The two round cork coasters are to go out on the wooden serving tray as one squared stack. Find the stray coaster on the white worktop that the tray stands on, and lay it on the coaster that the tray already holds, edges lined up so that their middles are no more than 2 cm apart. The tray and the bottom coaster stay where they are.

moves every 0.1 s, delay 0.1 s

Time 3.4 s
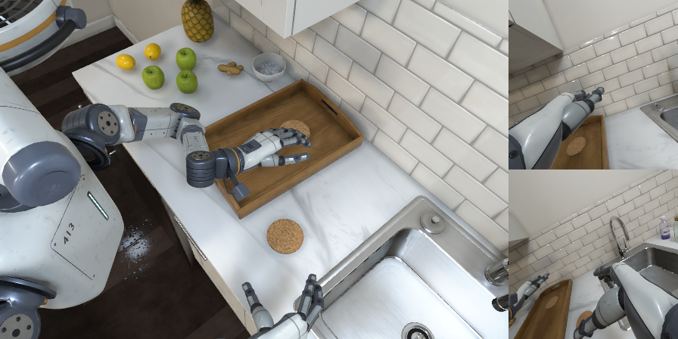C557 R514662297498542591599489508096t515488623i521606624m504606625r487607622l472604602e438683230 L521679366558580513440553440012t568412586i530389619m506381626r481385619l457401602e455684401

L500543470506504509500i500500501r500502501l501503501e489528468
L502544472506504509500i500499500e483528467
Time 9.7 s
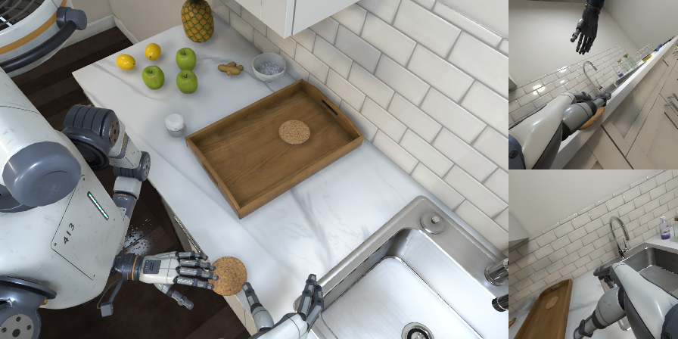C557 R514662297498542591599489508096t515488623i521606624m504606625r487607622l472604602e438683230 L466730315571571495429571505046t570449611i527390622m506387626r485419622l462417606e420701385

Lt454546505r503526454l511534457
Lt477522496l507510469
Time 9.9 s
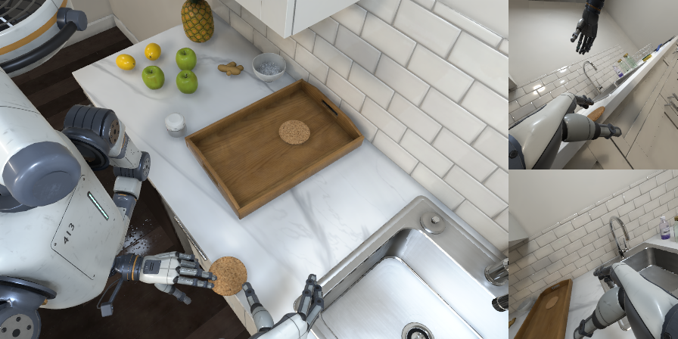C557 R514662297498542591599489508096t515488623i521606624m504606625r487607622l472604602e438683230 L466730315571571495429571505090t529499626i524394624m506393626r490460581l473458582e420701385

Lt492508497r500501493l503501487
Lr500499495l501500496
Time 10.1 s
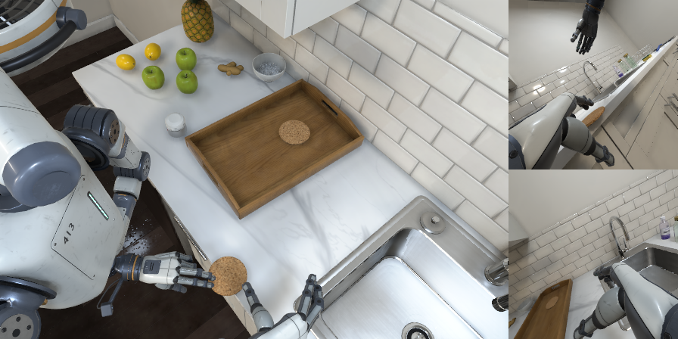C557 R514662297498542591599489508096t515488623i521606624m504606625r487607622l472604602e438683230 L466730315571571495429571505096t517511623i524394624m506394625r490461570l478461562e420701385

Lr500499497
hold
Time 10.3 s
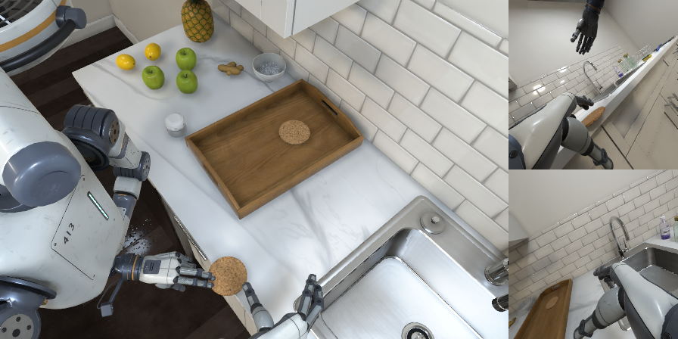C557 R514662297498542591599489508096t515488623i521606624m504606625r487607622l472604602e438683230 L466730315571571495429571505096t515512623i524394624m506394625r490461568l479462561e420701385

hold
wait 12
L506500502500500497500t500485502i500516501m500512500
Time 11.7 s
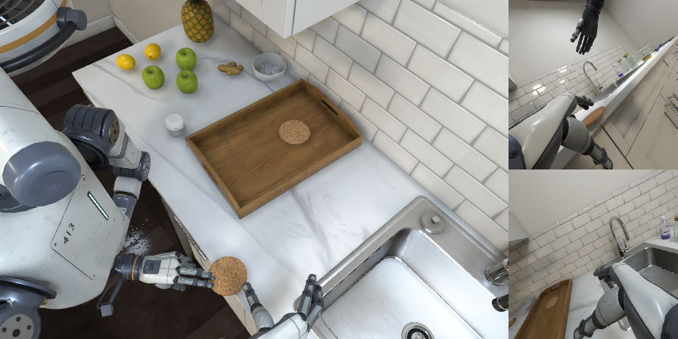C557 R514662297498542591599489508096t515488623i521606624m504606625r487607622l472604602e438683230 L466730315571571495429571505096t515512622i524394624m506394625r490460566l479461560e420701385

L512500503500500495500e511499502
L515500504499501494500t500488501i500513500m500512500
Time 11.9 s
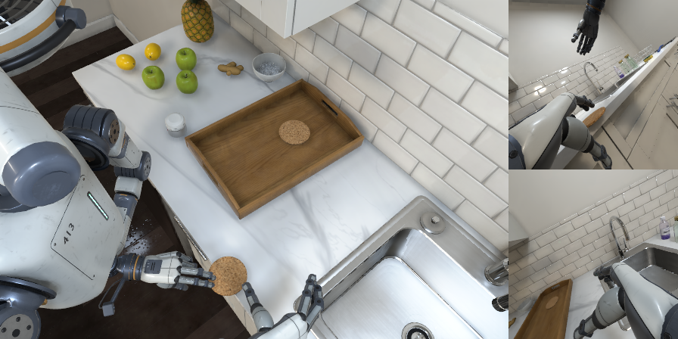C557 R514662297498542591599489508096t515488623i521606624m504606625r487607622l472604602e438683230 L468730316573568495432573505081t515502624i524408625m506404625r490460566l479461560e422701386

L514499504499501494500i500512500m500512500
L513499504500500494500i500513500m500512500
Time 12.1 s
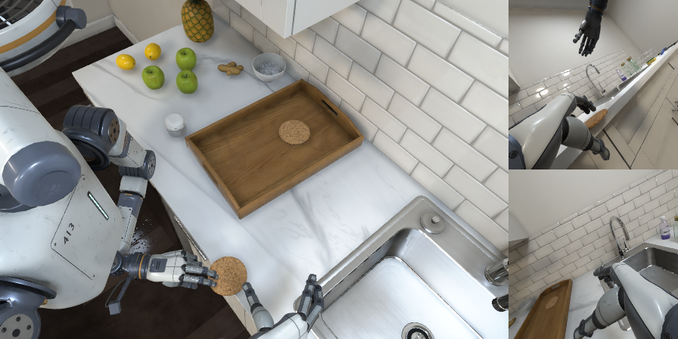C557 R514663297498542591599489508096t515488623i521606624m504606625r487607622l472604602e438683230 L472729317576564494436576505068t515495626i524414625m506410625r490460566l479461560e425701387

L511499504500500494500t500497498i500512500m500512500
L509500503499500495500t500490500i500512500m500512500
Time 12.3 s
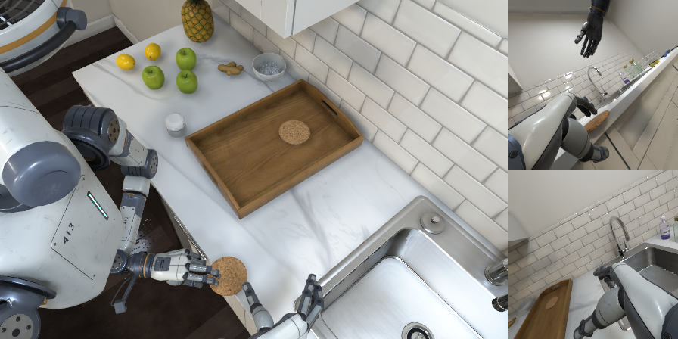C557 R514662297498542591599489508096t515488623i521606624m504606625r487607622l472604602e438683230 L474729317578562494438579505062t515496625i524421625m506417625r490460566l479461560e425701387

L507500502499500497500t500488500i500512500m500512500
L505500501500500498500t500488500i500512500m500512500
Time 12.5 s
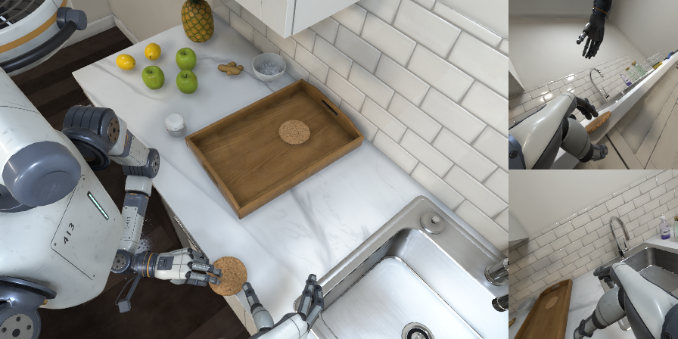C557 R514663297498542591599489508096t515488623i521606624m504606625r487607622l472604602e438683230 L476729318581559494441581504044t515487625i524431625m506426625r490460566l479461560e427701387

L503500501t500497500i500505500m500505500
L502500501500500499500t500496500i500505500m500505500
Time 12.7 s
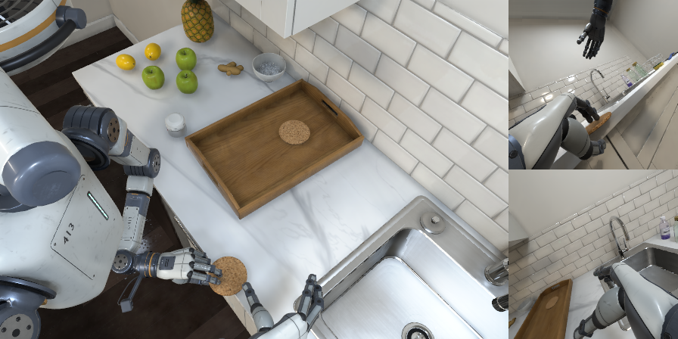C557 R514663297498542591599489508096t515488623i521606624m504606625r487607622l472604602e438683230 L477729318581558494442581505033t515482624i524437625m506432625r490460566l479461560e427701387

Lt500496500i500505500m500505500
Lt500494500i500505500m500505500
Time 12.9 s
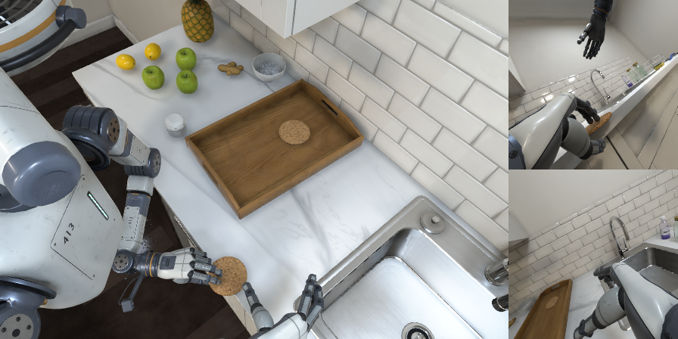C557 R514662297498542591599489508096t515488623i521606624m504606625r487607622l472604602e438683230 L477729318582558494443582504029t515481625i524439626m506435626r490460566l479461560e427701387

L500499500t500494500i500505500m500505500
Lt500494500m500505500
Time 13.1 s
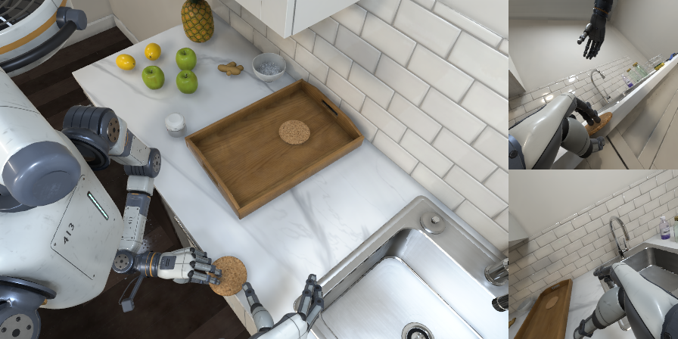C557 R514662297498542591599489508096t515488623i521606624m504606625r487607622l472604602e438683230 L477729318582558494443582504022t515477625i524442626m506438626r490460566l479461560e427701387

L500499500t500494500m500505500
Lt500494500m500504500
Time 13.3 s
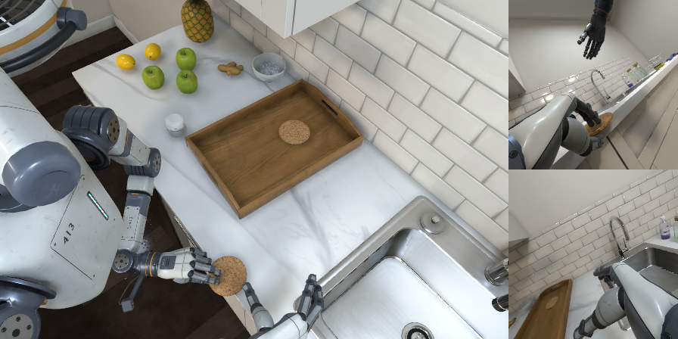C557 R514662297498542591599489508096t515488623i521606624m504606625r487607622l472604602e438683230 L477728318582558494443582504016t515473625i524444626m506441626r490460566l479461560e427701387

Lt500494500
Lt500494500m500501500
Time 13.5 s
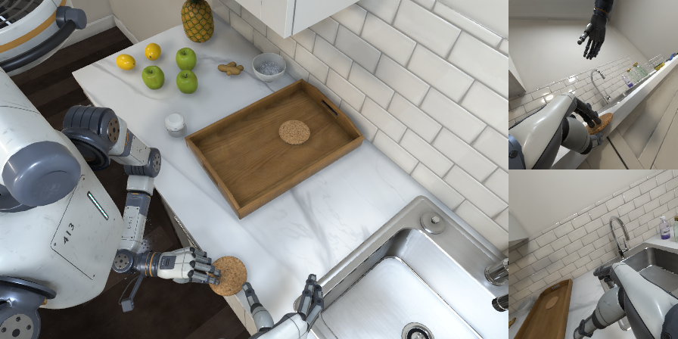C557 R514662297498542591599489508096t515488623i521606624m504606625r487607622l472604602e438683230 L477728318582557494443582504013t515470625i524444626m506442626r490460566l479461560e427701387

Lt500496499i500503499m500503498
L500499500t501492497i499506498m500506497r500500498l500499498
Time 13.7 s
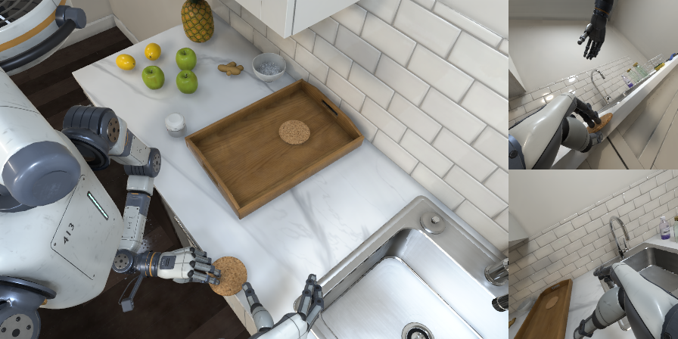C557 R514662297498542591599489508096t515488623i521606624m504606625r487607622l472604602e438683230 L477728318582557494443582504011t515469625i524443626m506442626r490460566l479461560e427701387

L500493500500500499500t501488496i498509497m500509496r500500497l501500497
L502485501500500496500t501487496r500500497l501499497
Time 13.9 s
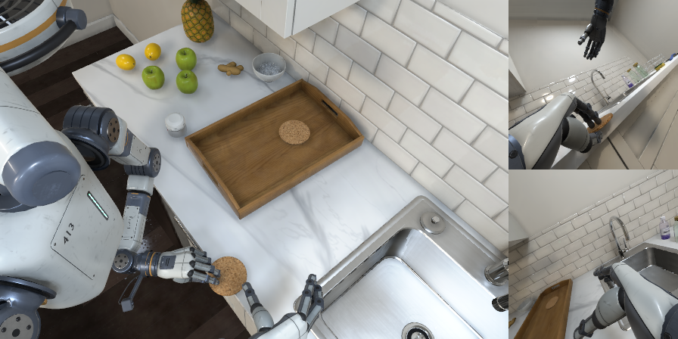C557 R514663297498542591599489508096t515488623i521606624m504606625r487607622l472604602e438683230 L477727318582557494443582504007t516467624i524445625m506444625r490460565l479461558e427700388

L507472503499500493500i498508497r500500497l501499497
L514460504499500491500t501489497r500500497
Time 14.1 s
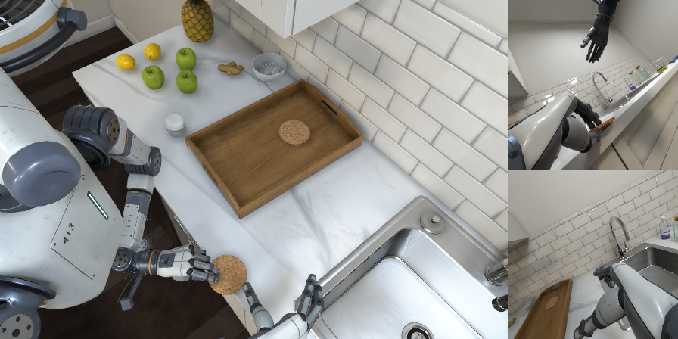C557 R514662297498542591599489508096t515488623i521606624m504606625r487607622l472604602e438683230 L478723319584554494446584505003t515465623i523447625m506446624r490460563l479460557e427700388

L522458507499500494500r500500497l500500498
L529460510500500497500i499506498r500500497l500500498e520490515
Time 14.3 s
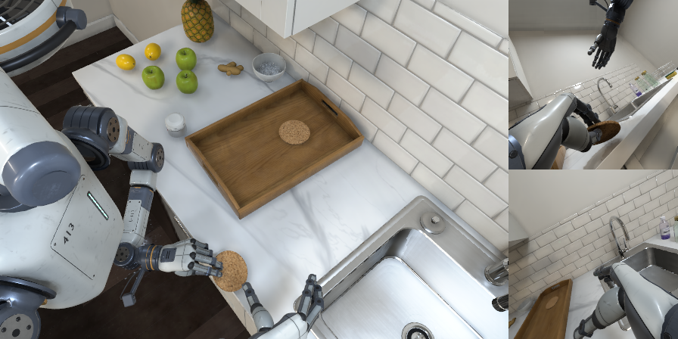C557 R514662297498542591599489508096t515488623i521606624m504606625r487607622l472604602e438683230 L483711320587548493452588504002t515464623i523448624m506447624r490460561l479460555e431698392

L533465514500500500500e522487517
L535469518500499502500t501490497m500505499r500499497l500499498
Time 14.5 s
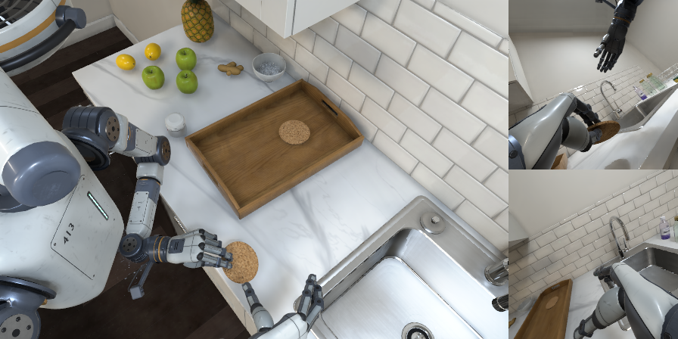C557 R514663297498541591599489507096t515488623i521606624m504606625r487607622l472604602e438683230 L490704323587548493452588504002t515464623i523448625m506447624r490460559l479460554e436696396

L534473526498497504500
L530478533497495506500
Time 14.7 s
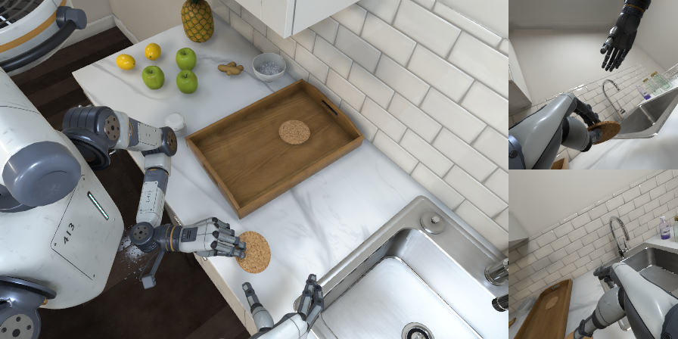C557 R514663297498541591599489507096t515488623i521606624m504606625r487607622l472604602e438683230 L497698329586551495449586502002t516464623i523448625m507447625r490459558l478459552e439692401

L526483540496494508500t500489496i499507497m499505497r500499499l500499498
L522487543496493508500e506472530
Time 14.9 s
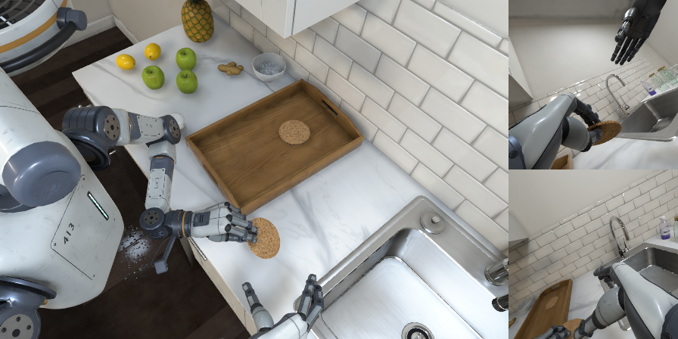C557 R514662297498541591599489507096t515488623i521606624m504606625r487607622l472604602e438683230 L503694338583556496444583497002t516464623i523448625m507447625r490459557l478459552e440687407

L519490546496492508500e504467531
L517493547495492508500t501488497i498506498r499499499
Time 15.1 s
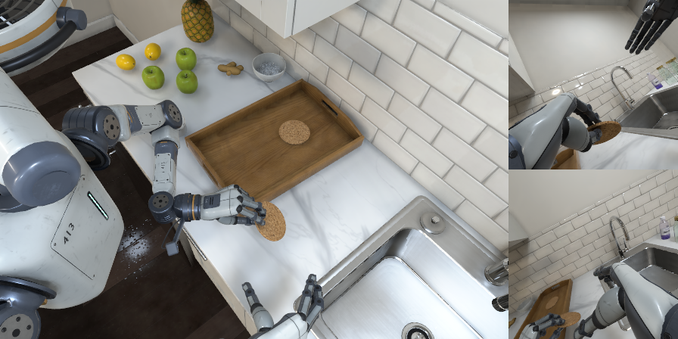C557 R514662297498541591599489507096t515488623i521606624m504606625r487607622l472604602e438683230 L506692345580560498440580493002t515464623i524448625m506447625r490459557l478458551e441683410

L516495548495492507500
L515496548495492505500
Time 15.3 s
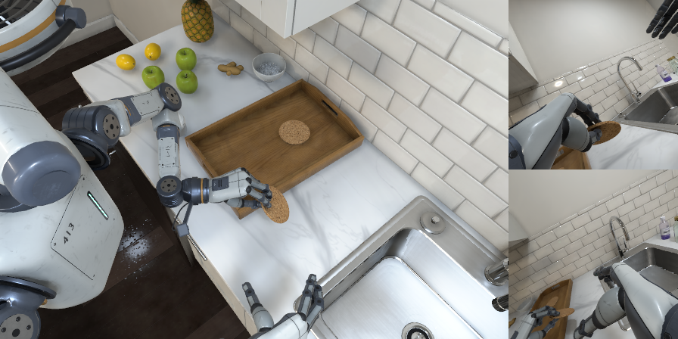C557 R514662297498541591599489508096t515488623i521606624m504606625r487607622l472604602e438683230 L509691356577564500436576486002t515464624i524448625m506447625r490458556l478458551e441675417

L515497548496492504500
L515498548496492504500
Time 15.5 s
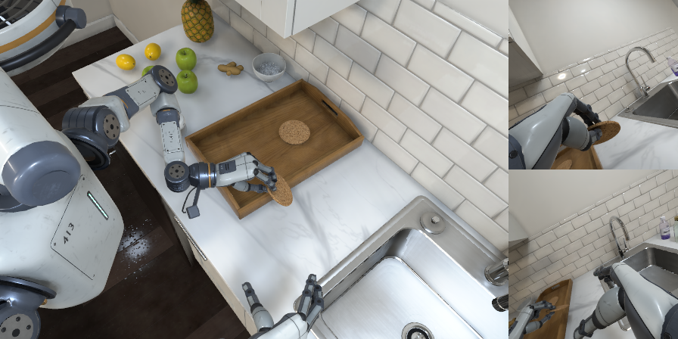C557 R514662297498541591599489507096t515488623i521606624m504606625r487607622l472604602e438683230 L513690369574568503434572478002t515464624i523448625m506447625r490458556l478458550e438661425

L516499548496492505500
L516500549495492505500
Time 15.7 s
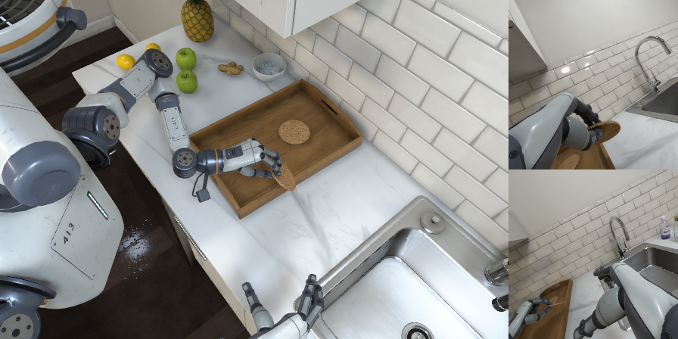C557 R514663297498541591599489507096t515488623i521606624m504606625r487607622l472604602e438683230 L515690377572570504434570473002t515464624i523448625m506447625r490458556l478458550e437657427

L516501548495492504500
L515501549496492504500
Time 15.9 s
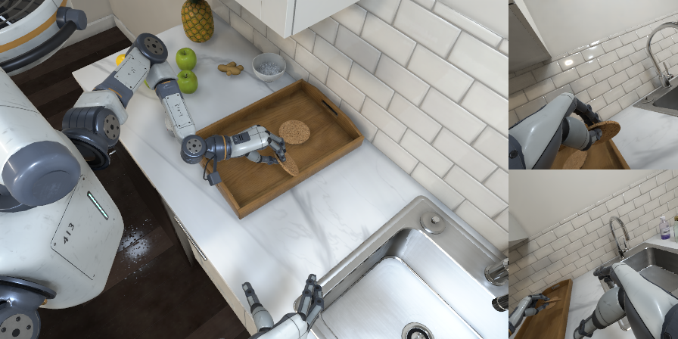C557 R514662297498541591599489507096t515488623i521606624m504606625r487607622l472604602e438683230 L520690391568573505433565465002t515464624i523448625m506447625r490458556l478458550e435644430

L515501548496492504500
L516501549496492504500
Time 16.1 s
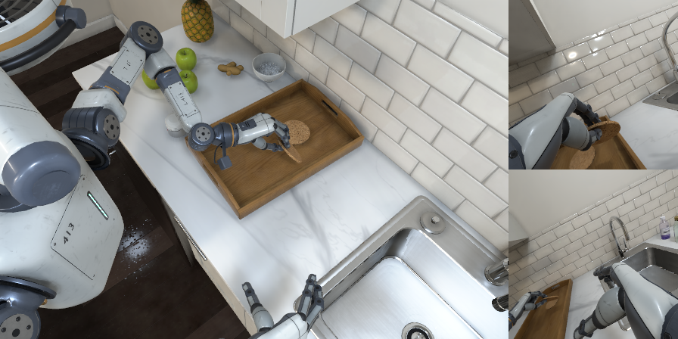C557 R514662297498542591599489507096t515488623i521606624m504606625r487607622l472604602e438683230 L523691402566575507433562459002t515464624i523448625m506447625r490458556l478458550e433637431

L516503548496492504500
L515504548496492504500
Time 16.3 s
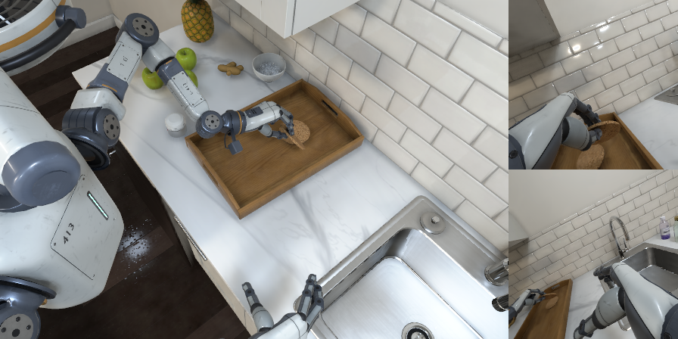C557 R514662297498542591599489507096t515488623i521606624m504606625r487607622l472604602e438683230 L526691412563577508434558453002t515464624i523448625m506447625r490458556l478458550e433634431

L515507547496493504500
L514512545497494503500
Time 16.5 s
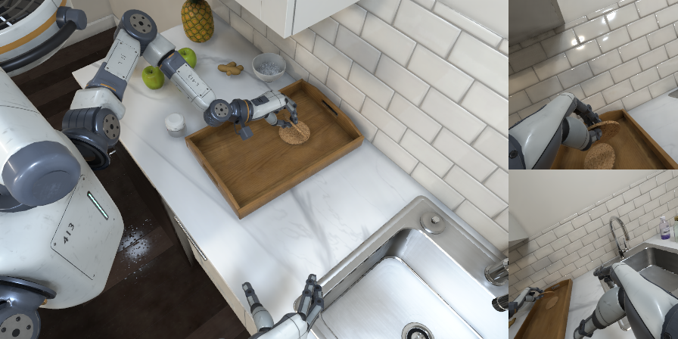C557 R514662297498542591599489507096t515488623i521606624m504606625r487607622l472604602e438683230 L529693423560580508435555448002t515464624i523448625m506447625r490458556l478458550e432633431

L512517538498497502500
L509520529
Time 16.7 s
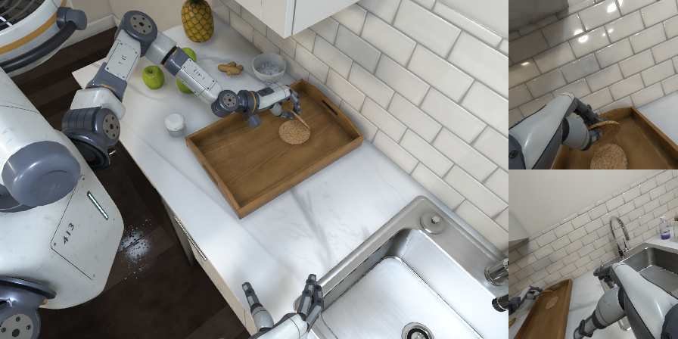C557 R514662297498542591599489507096t515488623i521606624m504606625r487607622l472604602e438683230 L532696432559581508435553445002t515464624i523448625m506447625r490458556l478458550e433635431

L504516517
L501510507
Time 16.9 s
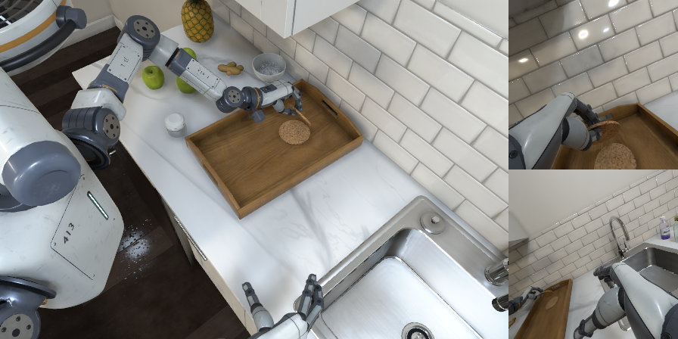C557 R514663297498542591599489507096t515488623i521606624m504606625r487607622l472604602e438683230 L533700436558581508435552445002t515464624i523448625m506447625r490458556l478458550e434638431

L500505502
hold
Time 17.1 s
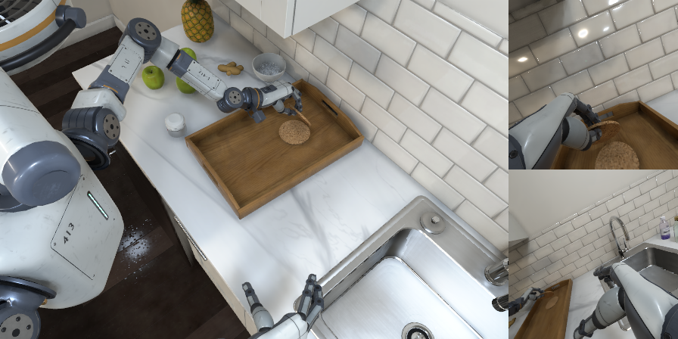C557 R514662297498542591599489508096t515488623i521606624m504606625r487607622l472604602e438683230 L533701437558581508435553445002t515464624i523448625m506447625r490458556l478458550e434638431

Lt500489496i498508497m500505498r500499500
hold
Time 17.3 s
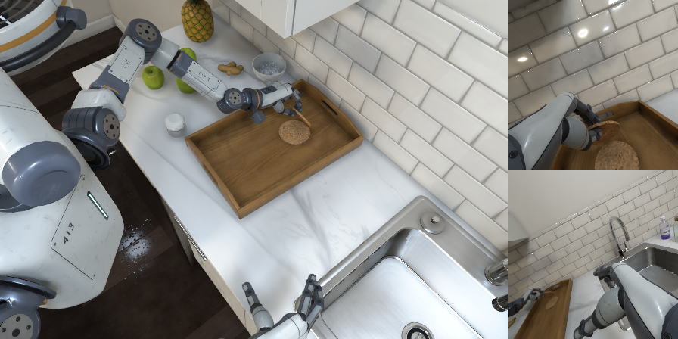C557 R514663297498542591599489508096t515488623i521606624m504606625r487607622l472604602e438683230 L533701437558581508435553445002t515464624i523448625m506447625r490458556l478458550e434639431

L501501500
L503506499501499500500
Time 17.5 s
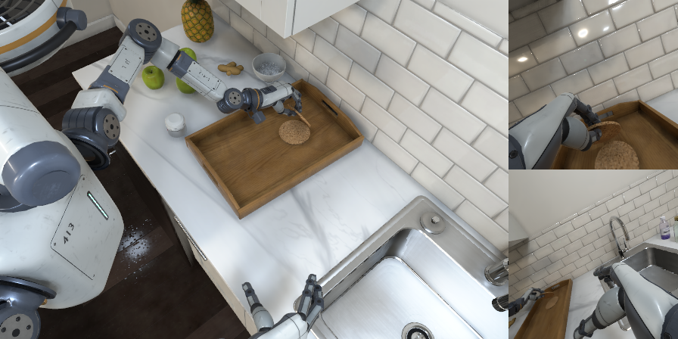C557 R514662297498542591599489508096t515488623i521606624m504606625r487607622l472604602e438683230 L533701437558581509435553445002t515464624i523448625m507447625r490457556l478458550e434639431

L505512499
L504512499
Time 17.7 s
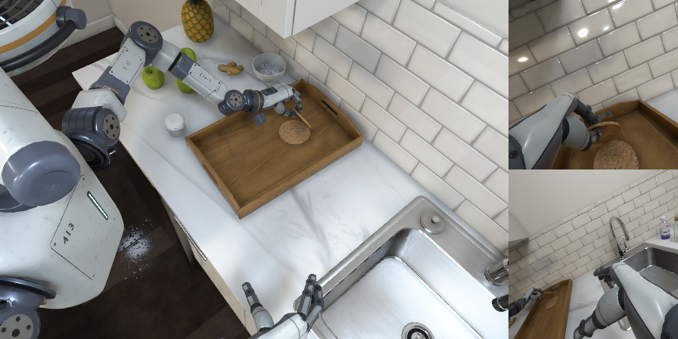C557 R514662297498542591599489508096t515488623i521606624m504606625r487607622l472604602e438683230 L534704437558581510436553445002t515464624i523448625m507447625r490457556l478458550e435642431

L501509499t500491497i499505498m499504498
L495510496t500497499i500502499m500501499
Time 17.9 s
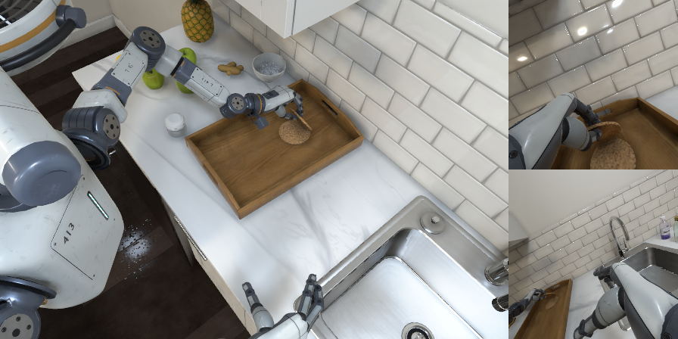C557 R514663297498542591599489508096t515488623i521606624m504606625r487607622l472604602e438683230 L534706436558581510436553445002t515464624i523448625m507447625r490457556l478458550e435643430

L490514493t500501500i500499500m500499500
L488517490t500503500i500496500m500497500
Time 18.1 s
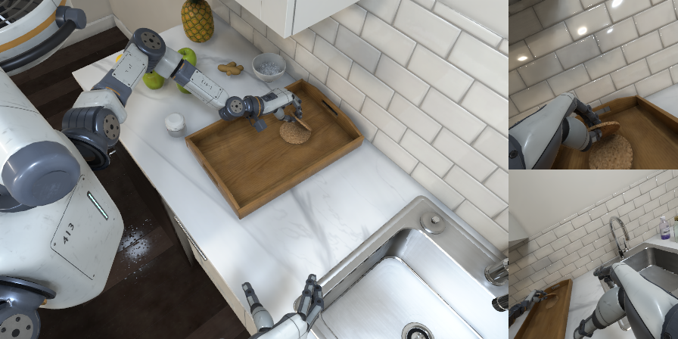C557 R514662297498542591599489508096t515488623i521606624m504606625r487607622l472604602e438683230 L533708435558581510436553445003t515466624i523448625m507447625r490457556l478458550e435644430

L488519490t500500499i500499500m500499500
L491519493t500501500i500497500m500498500
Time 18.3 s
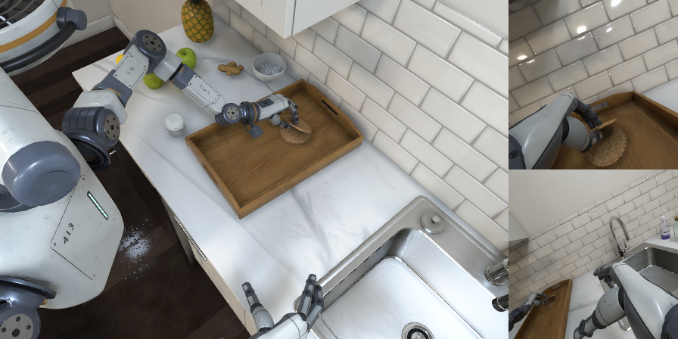C557 R514663297498542591599489508096t515488623i521606624m504606625r487607622l472604602e438683230 L530713433558581510436553445008t515468624i523446625m507444625r490457556l478458550e435646430

L494518495t500505500i500492500m500491500r500500501l500500501
L492513494t501510500i501485500m500486500r500502503l500502504
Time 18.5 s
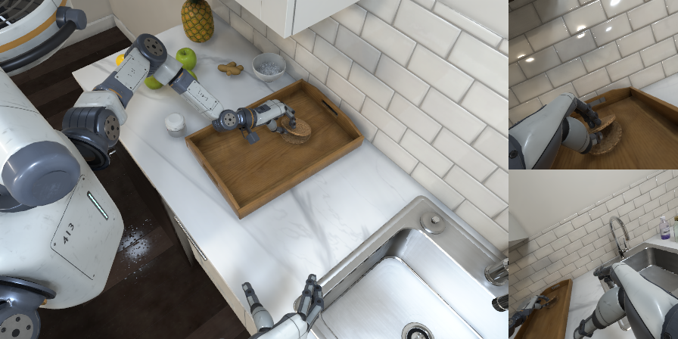C557 R514662297498542591599489508096t515488623i521606624m504606625r487607622l472604602e438683230 L528717431559580510436553445014t514471624i523443625m507441625r490457556l478458551e435649430

L489508491t501510500i500487501m500486500r500502506l501503504
L488504490t500505500i500494500m500494500r500500504l501501503
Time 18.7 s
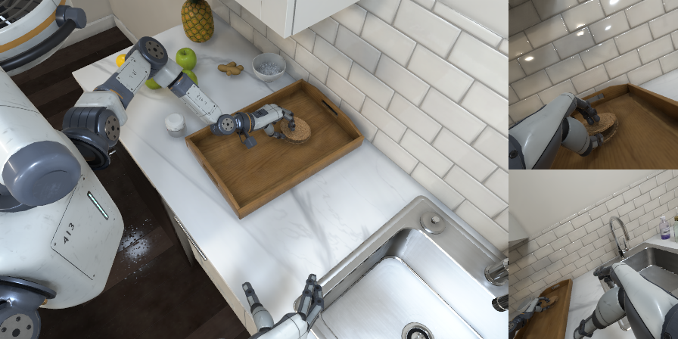C557 R514663297498542591599489508096t515488623i521606624m504606625r487607622l472604602e438683230 L526719429558581510436553445031t515477624i524433625m507430625r490459560l478460554e435649430

L488503490t500499500i500499500m500501500r500500503l501500502
L492502494t500496500r500500502l500500502
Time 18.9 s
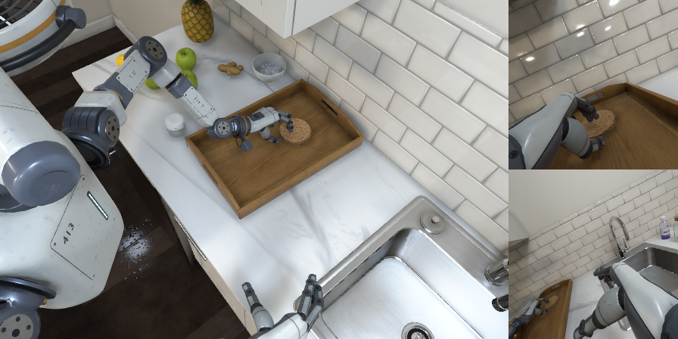C557 R514662297498542591599489508096t515488623i521606624m504606625r487607622l472604602e438683230 L523719427558581510436553445033t515478624i523432625m507430625r490459562l479460555e434649430

Lr500500502
Lr500500502l500500502
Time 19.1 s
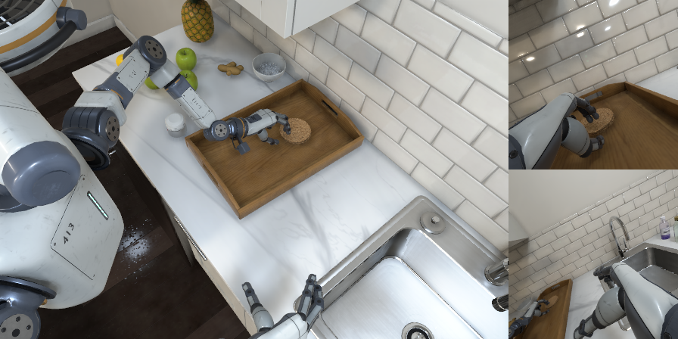C557 R514662297498542591599489508096t515488623i521606624m504606625r487607622l472604602e438683230 L523720427558581510436553445029t515476624i524432625m507431625r490459563l478461556e434649430

Lr500500502
L500499500t500505500i500494500m499494500l501500502
L500492499r500501501
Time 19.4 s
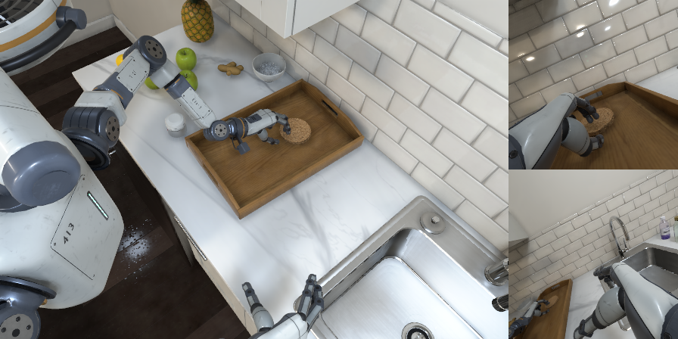C557 R514662297498542591599489508096t515488623i521606624m504606625r487607622l472604602e438683230 L523720427558581510436553445029t515475624i524431625m507431625r490459565l478460558e434649430

L499484498t500505500i500495500m500495500r500501501
L496472497t500515500i500486500m500486500l500500501
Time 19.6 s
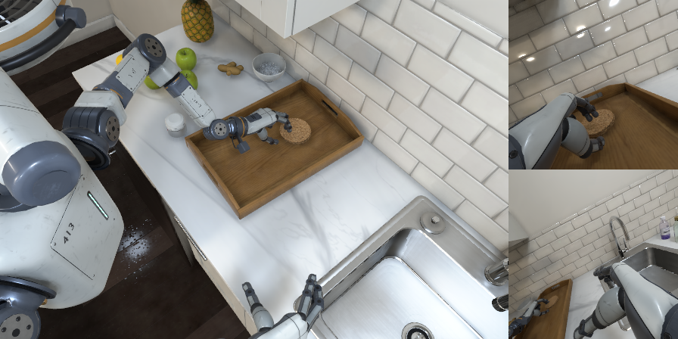C557 R514663297498542591599489508096t515488623i521606624m504606625r487607622l472604602e438683230 L522717426558581510436553445038t515479624i524426625m506426625r490459565l479461559e434648430

L494464496t500516500i500485500m500485500
L493461494
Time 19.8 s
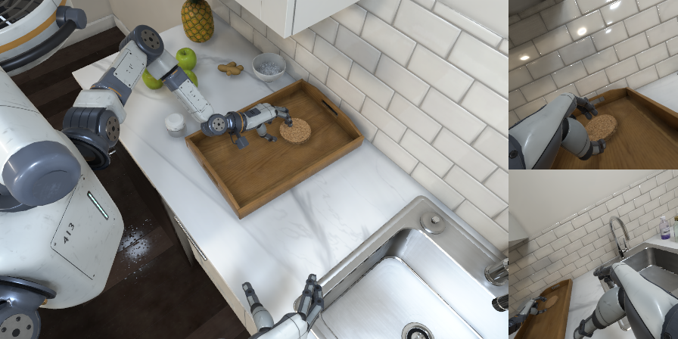C557 R514662297498542591599489508096t515488623i521606624m504606625r487607622l472604602e438683230 L521708425558581510436553445061t515491625i524415626m506415625r490460566l479461559e433638431

L491461492e493464499
L486464488e489466498
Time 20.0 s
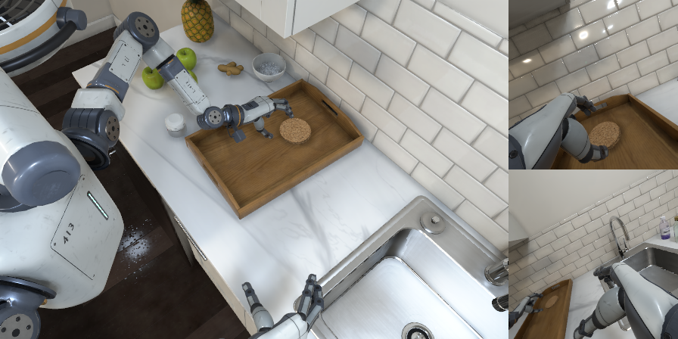C557 R514663297498541591599489508096t515488623i521606624m504606625r487607622l472604602e438683230 L519700423558581510436553445069t515495624i524411625m506411625r490460566l479461560e432630431

L482469486e490468496
L483479486
